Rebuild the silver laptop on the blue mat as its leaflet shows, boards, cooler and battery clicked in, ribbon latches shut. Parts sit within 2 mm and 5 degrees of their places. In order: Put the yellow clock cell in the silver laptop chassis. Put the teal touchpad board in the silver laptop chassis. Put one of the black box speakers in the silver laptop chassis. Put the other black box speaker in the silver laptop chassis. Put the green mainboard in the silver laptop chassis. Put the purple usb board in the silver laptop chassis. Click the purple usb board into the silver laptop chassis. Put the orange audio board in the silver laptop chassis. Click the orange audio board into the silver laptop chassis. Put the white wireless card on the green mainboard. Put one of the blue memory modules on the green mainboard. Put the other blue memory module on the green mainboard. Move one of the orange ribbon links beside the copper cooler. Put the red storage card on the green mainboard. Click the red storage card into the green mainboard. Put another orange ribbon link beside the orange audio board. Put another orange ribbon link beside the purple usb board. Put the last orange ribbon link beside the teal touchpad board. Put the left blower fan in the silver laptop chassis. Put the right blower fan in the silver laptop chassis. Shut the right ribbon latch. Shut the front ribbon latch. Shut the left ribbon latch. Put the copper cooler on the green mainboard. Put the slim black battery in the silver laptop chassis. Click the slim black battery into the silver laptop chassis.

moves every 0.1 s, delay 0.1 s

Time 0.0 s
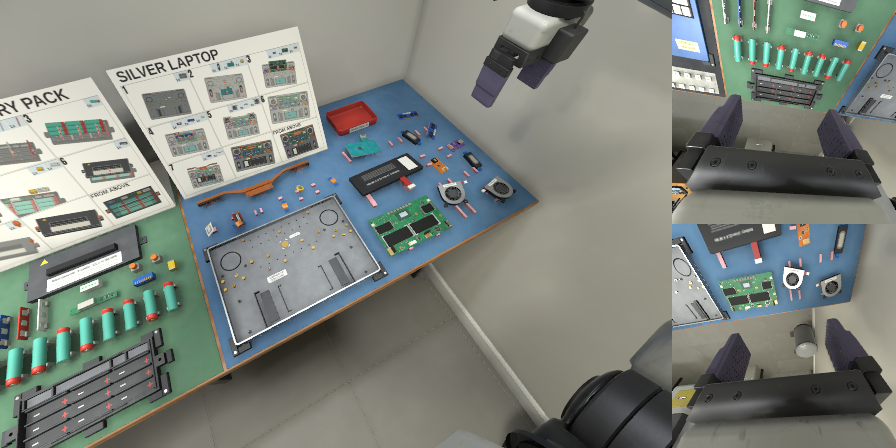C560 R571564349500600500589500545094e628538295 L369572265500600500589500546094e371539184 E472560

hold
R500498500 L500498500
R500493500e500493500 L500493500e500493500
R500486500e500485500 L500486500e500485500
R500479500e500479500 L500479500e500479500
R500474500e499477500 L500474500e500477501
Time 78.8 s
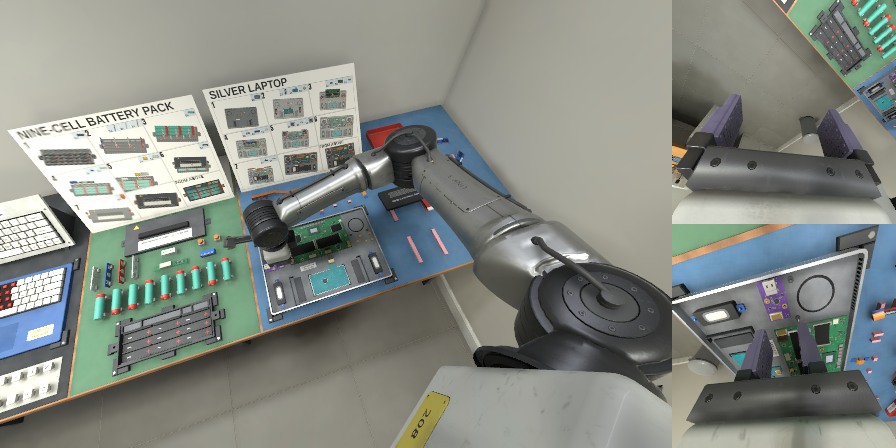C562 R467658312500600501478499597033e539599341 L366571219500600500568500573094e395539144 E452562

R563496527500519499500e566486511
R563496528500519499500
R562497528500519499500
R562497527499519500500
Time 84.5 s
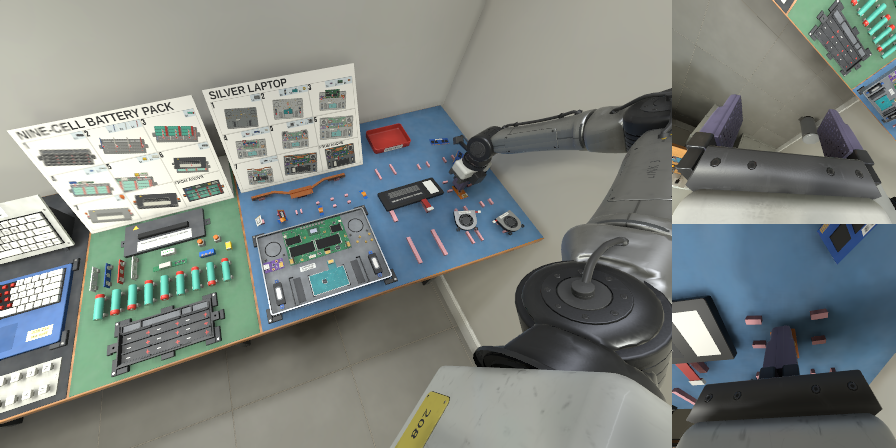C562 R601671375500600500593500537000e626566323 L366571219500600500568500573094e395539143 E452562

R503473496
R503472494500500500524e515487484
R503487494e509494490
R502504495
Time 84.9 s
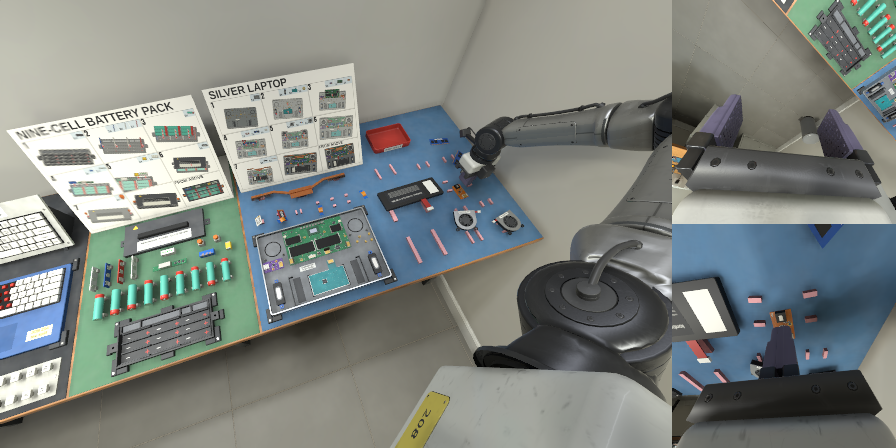C562 R602661373500600500593500537000e630562319 L366571219500600500568500573094e395539144 E452562

R500509497500500500500
hold
hold
hold
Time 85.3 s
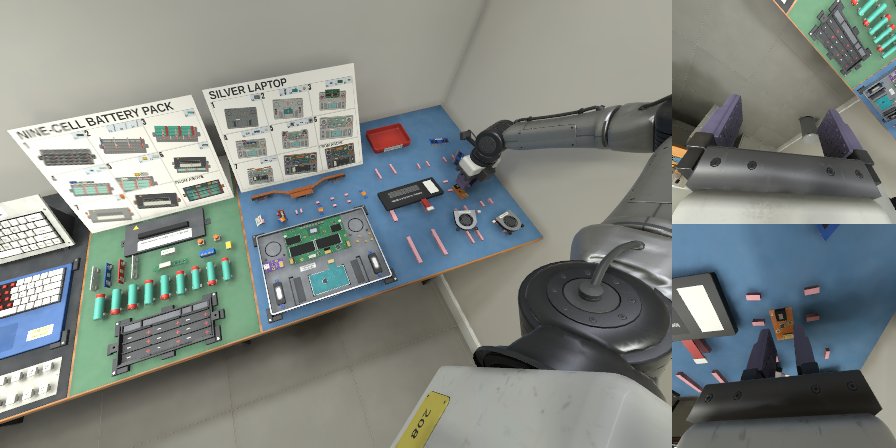C562 R603664372500600500593500537024e631562318 L366571219500600500568500573094e395539144 E452562

hold
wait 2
R499507500500500500496
R498513501
R498515501
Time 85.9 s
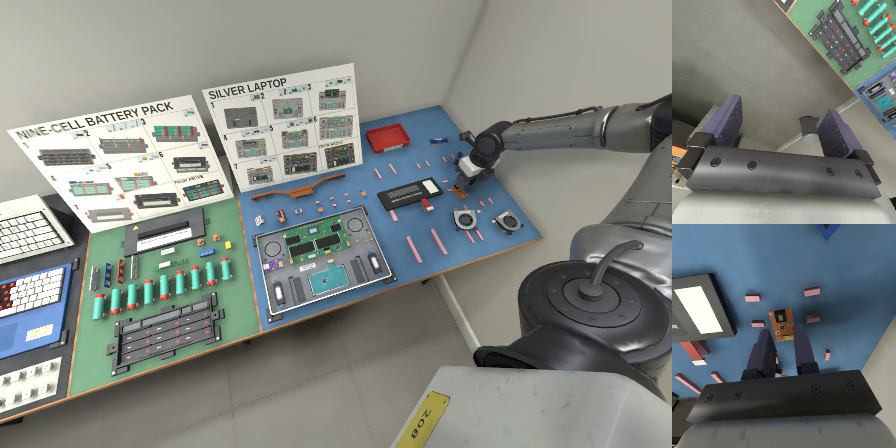C562 R602665372500600500593500537024e630563319 L366571219500600500568500573094e395539144 E452562

R499513501500501500500
R500511500
R500509500
R500505500
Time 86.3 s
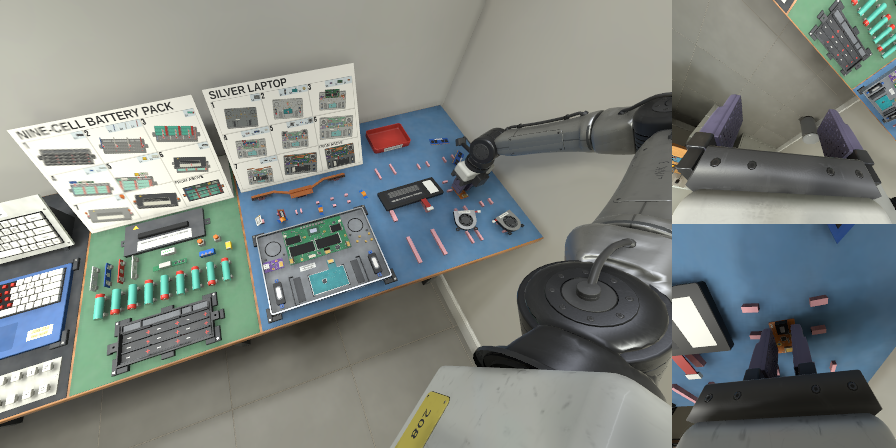C562 R602670372500600500593500536020e628565321 L366571219500600500568500573094e395539144 E452562

R500503500
hold
R500501500
R500500500500500500489
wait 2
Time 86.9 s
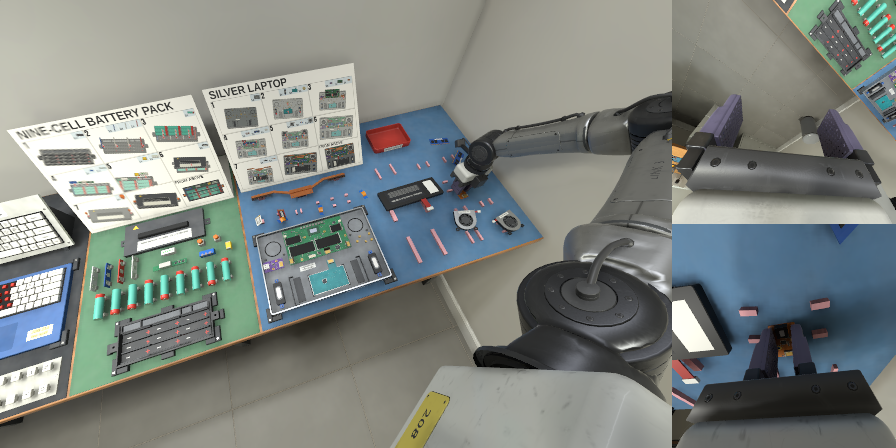C562 R602672372500600500593500536020e627566322 L366571219500600500568500573094e395539144 E452562

hold
hold
hold
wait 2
R500489500
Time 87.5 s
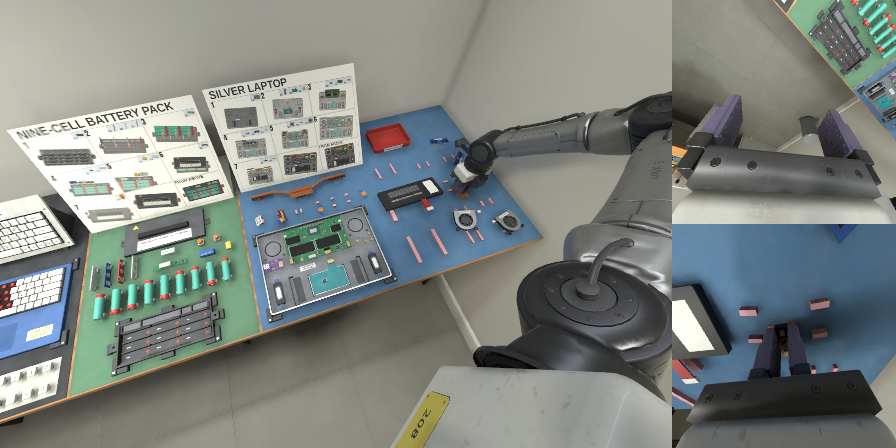C562 R602672372500600500593500536013e627566322 L366571219500600500568500573094e395539144 E452562

R498478499500501500500
R491468495500505500500
R480467488500512500500
R463475479500522500500
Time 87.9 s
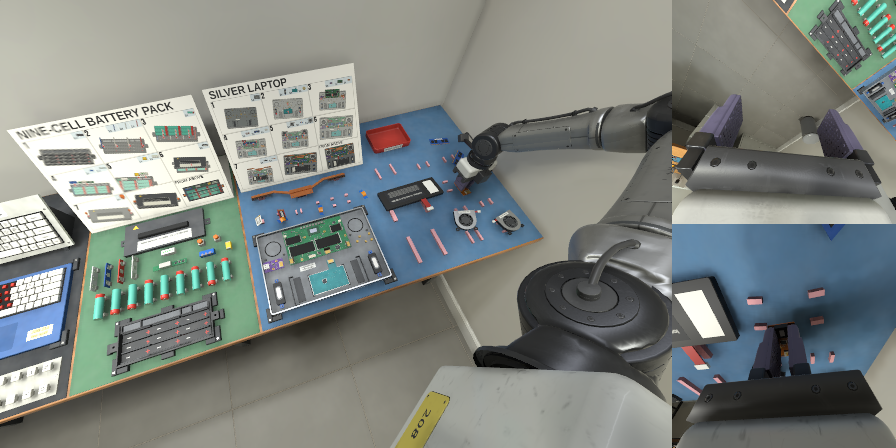C562 R601664371500600500594500534013e630562319 L366571219500600500568500573094e395539144 E452562

R450486472500530500500
R442493468499533500500
R442495467499534501500
R442497467500535501500
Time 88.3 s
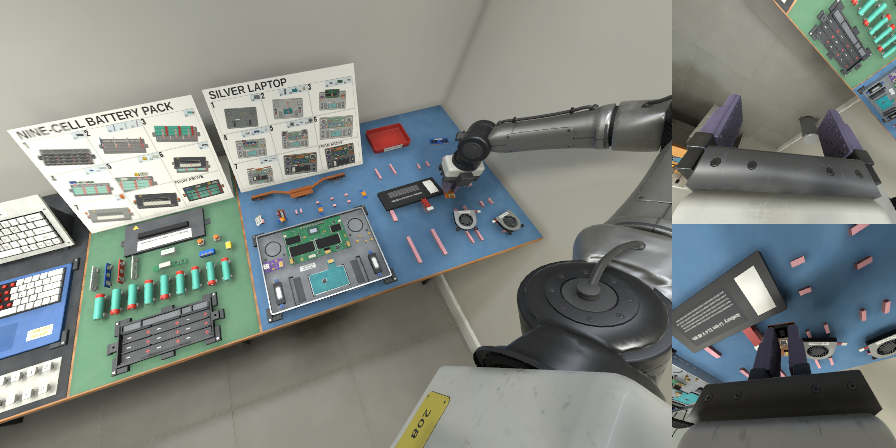C562 R582656361501600500600499497013e631560318 L366571219500600500568500573094e395539144 E452562

R443499467500535500500
R442500467500535500500
R442501467500535500500
R442503467500535500500
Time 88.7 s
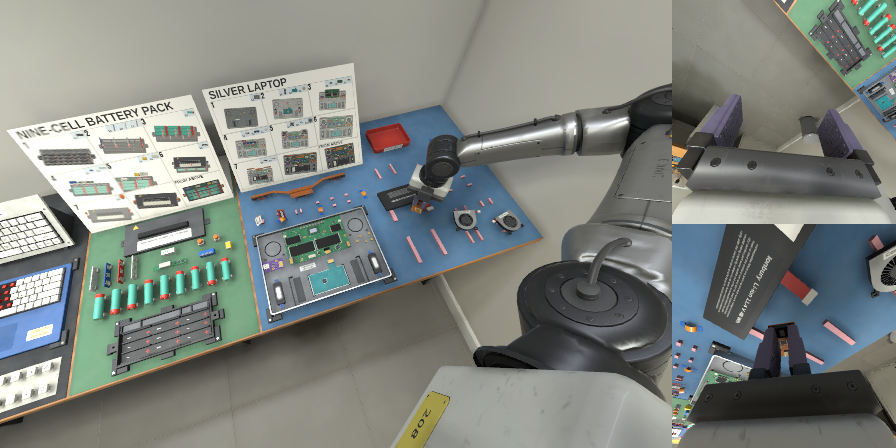C562 R558655348501600500587500450013e624567325 L366571219500600500568500573094e395539144 E452562

R444505468500535500500
R447506470500532501500e459527523
R453506474500528501500
R469505483500519500500
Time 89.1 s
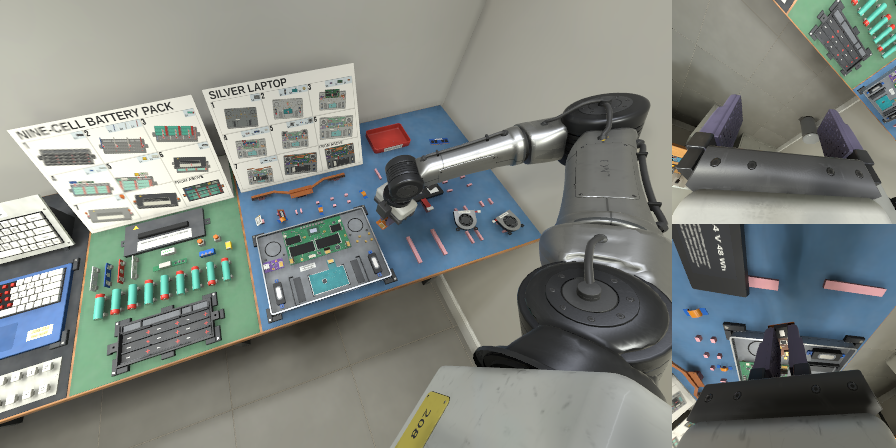C562 R535657335501600500554500416013e610579335 L366571219500600500568500573094e395539144 E452562

R485505490499510500500
R494505496499505500500
R495504497500504500500
R493504497500504500500e496512499
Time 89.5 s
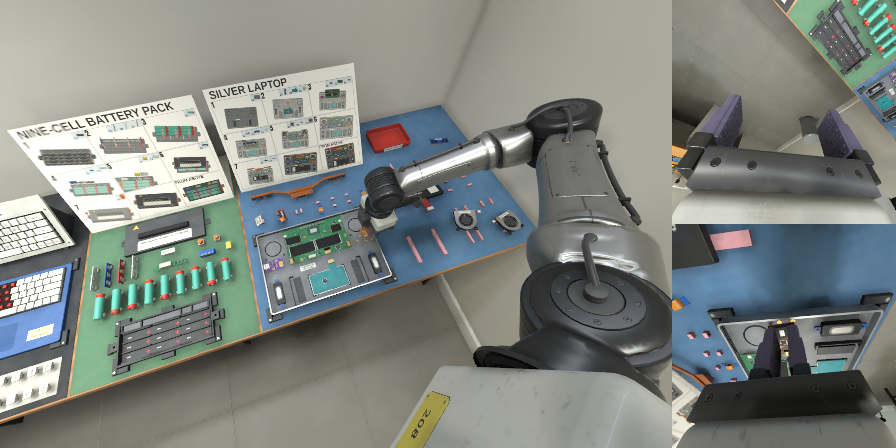C562 R526659330501600500537499407013e602584339 L366571219500600500568500573094e395539144 E452562

R491504496500503500500e499521496
R493505495500503500500e503532490
R496506497500504500500e506534487
R500511499e505525489
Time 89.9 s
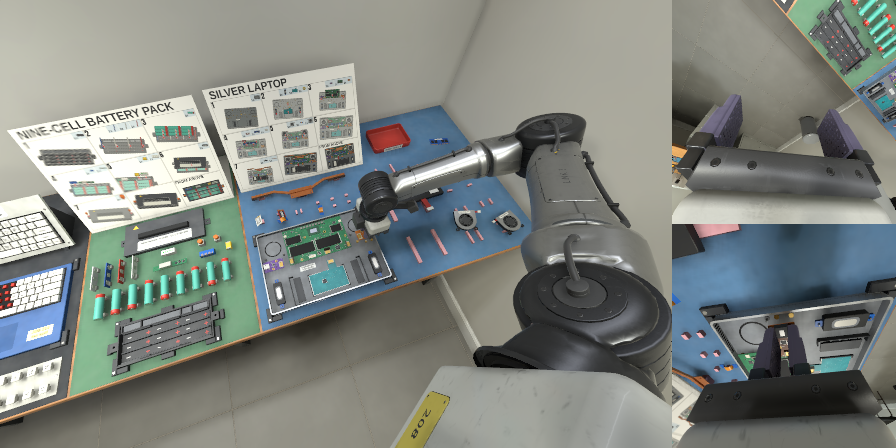C562 R523661329501600500533500405013e601592337 L366572219500600500568500573094e395539144 E452562

R500511500
R499506500
hold
hold
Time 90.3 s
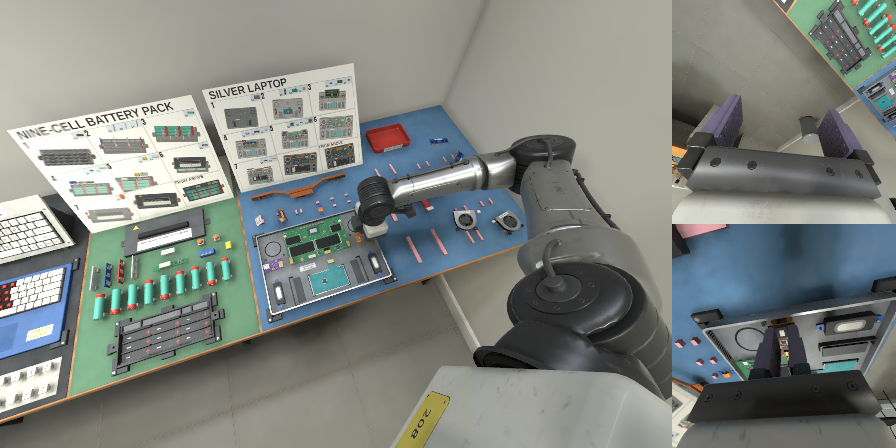C562 R523665328501600499530499405013e601599334 L366572219500600500568500573094e395539144 E452562

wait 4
R500501500
R500502501501500500500
R500503500
R500503500
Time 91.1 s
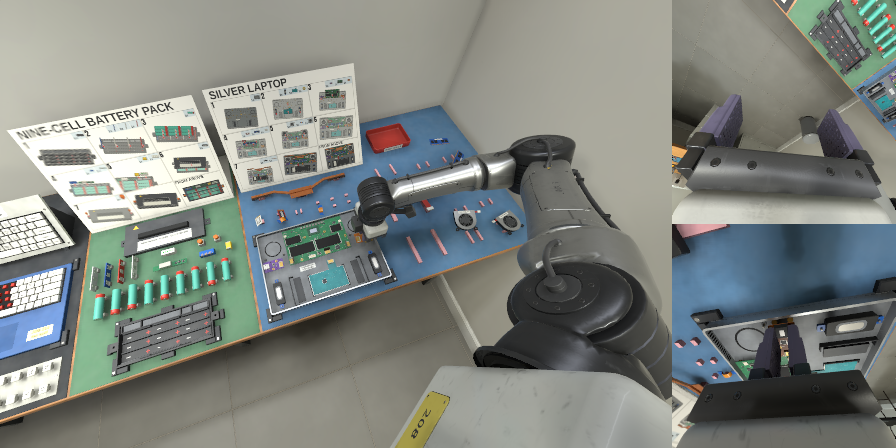C562 R522665329501600500530500405013e601599334 L366572219500600500568500573094e395539144 E452562

R500504500
R500504500
R500504500
R500504500
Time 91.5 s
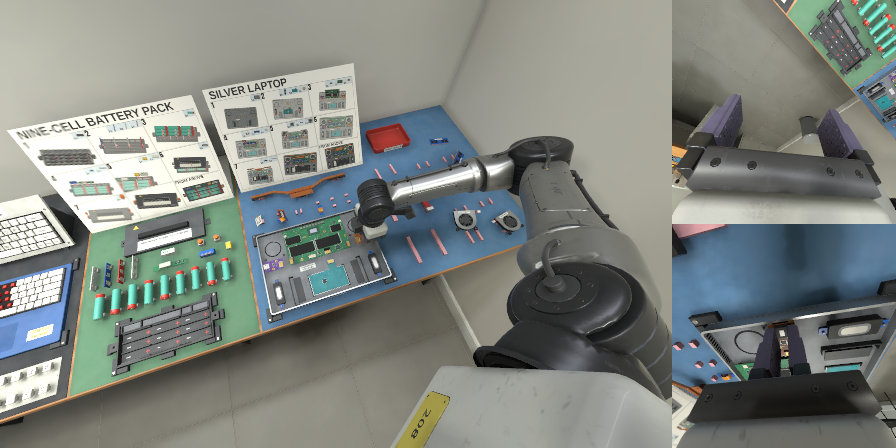C562 R522666329501600500530500405013e601600334 L366572219500600500568500573094e395539144 E452562

R500504500
R500503500
hold
hold
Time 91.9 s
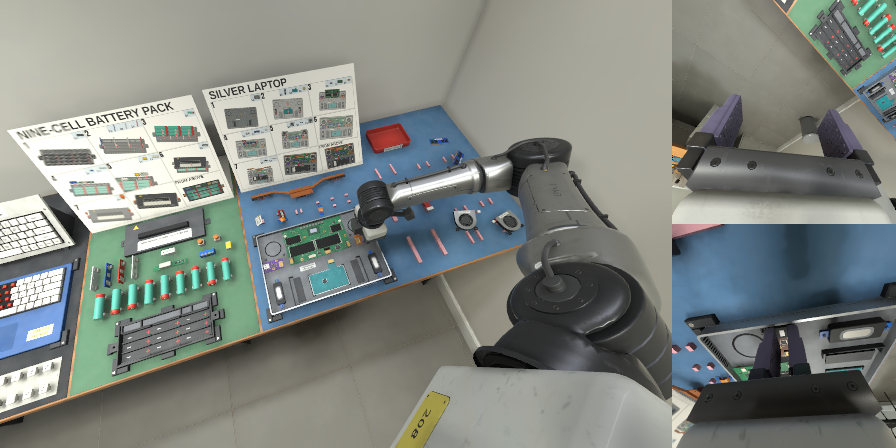C562 R523668328501600500530500405013e601600334 L366572219500600500568500573094e395539144 E452562

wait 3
R500501500500501500510
R500501500500501500504
R500501500500500500500
hold
hold
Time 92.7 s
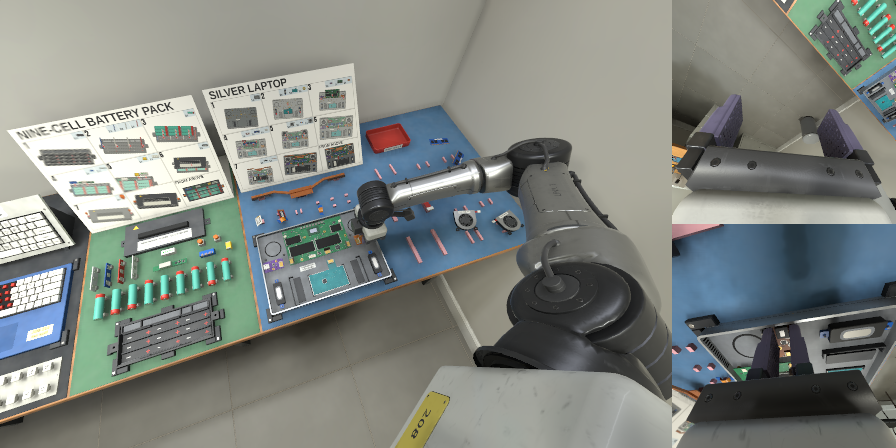C562 R523668329501600500530500404020e601600334 L366572219500600500568500573094e395539144 E452562

hold
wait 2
R494500498500500500520
R489500496500500501500
R490500497
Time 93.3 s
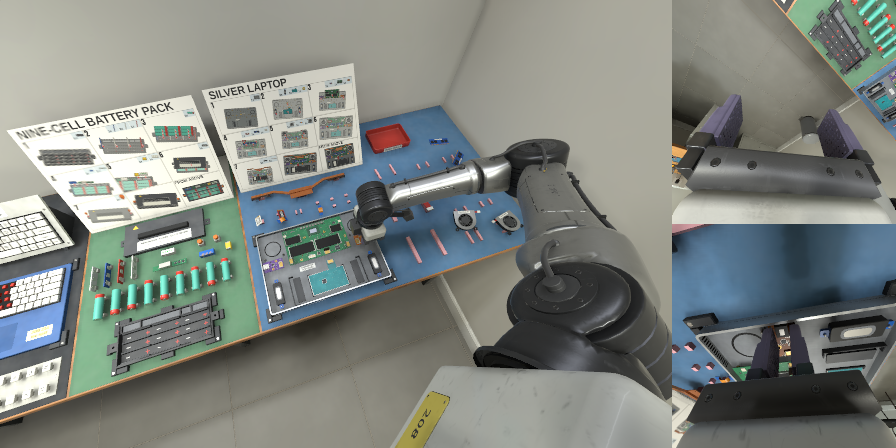C562 R521668328500600500530500405017e600601334 L366572219500600500568500573094e395539144 E452562

hold
R500500500
hold
R500501500
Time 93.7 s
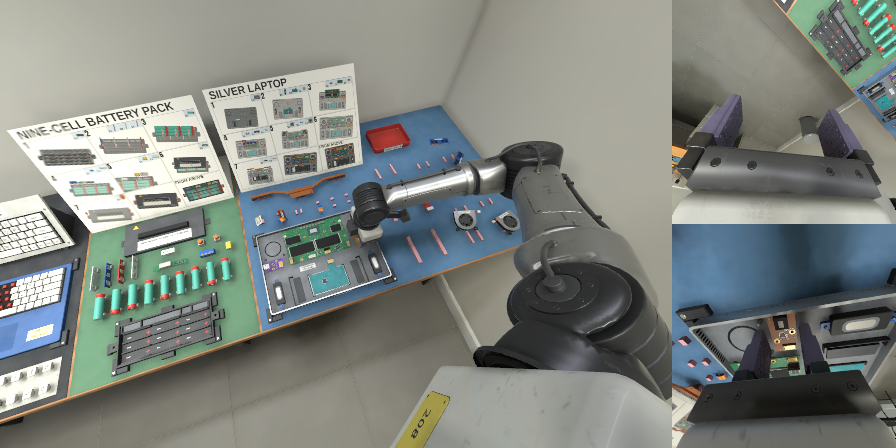C562 R519668328500600500530500405037e599603334 L366572219500600500568500573094e395539144 E452562

R499503500
R500504500
R500503500
hold
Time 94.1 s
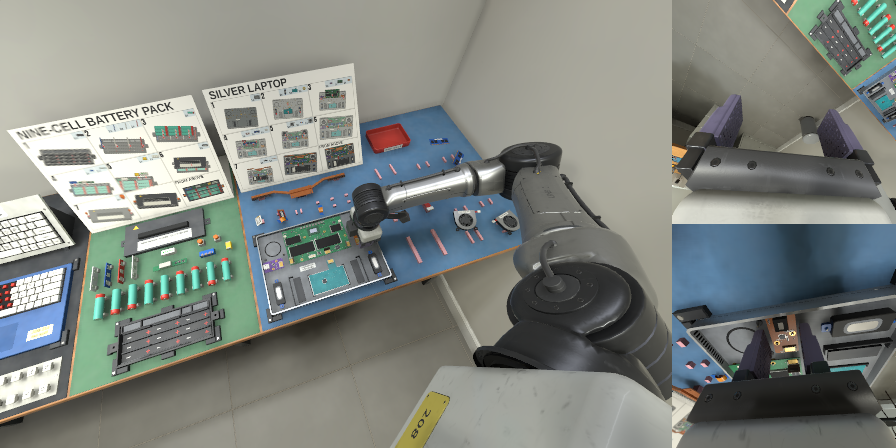C562 R519669328500600500530500405037e599603334 L366572219500600500568500573094e395539144 E452562

hold
R500500500500500500483
hold
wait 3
R500500500
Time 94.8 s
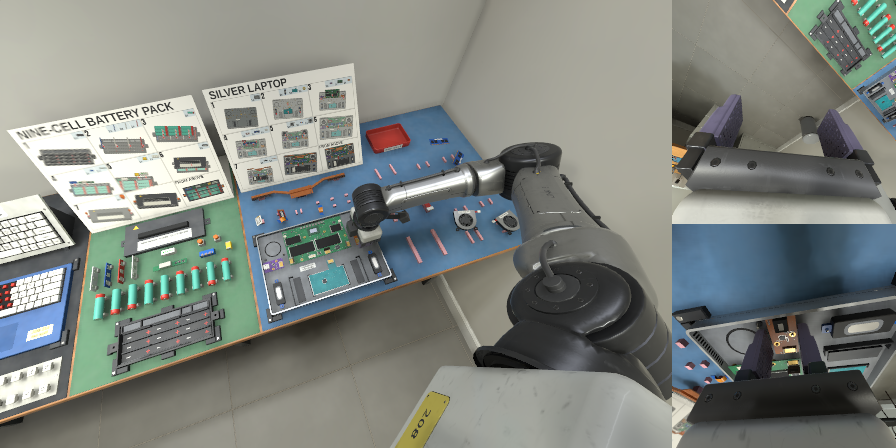C562 R519669328500600500530500405030e599603334 L366572219500600500568500573094e395539144 E452562

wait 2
R500503500
R500505501
R500507501
R500509500
R500510501
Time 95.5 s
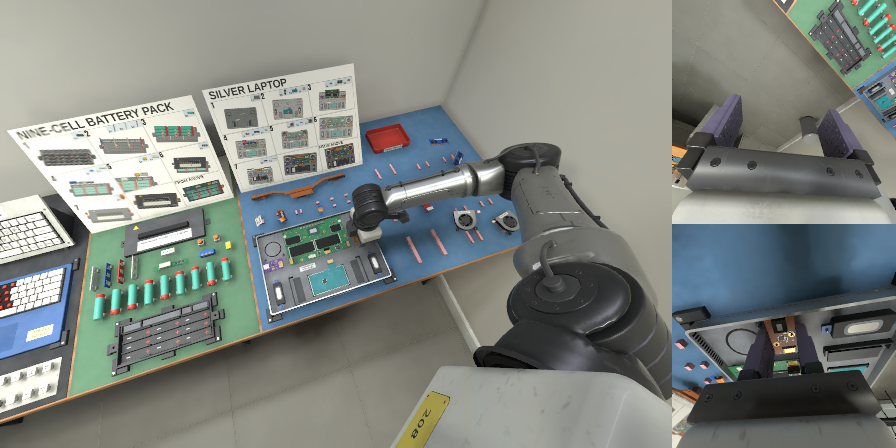C562 R519670328500600500530500405029e598603334 L366572219500600500568500573094e395539144 E452562

R500511501
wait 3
R500505501
R500501501
R500500501
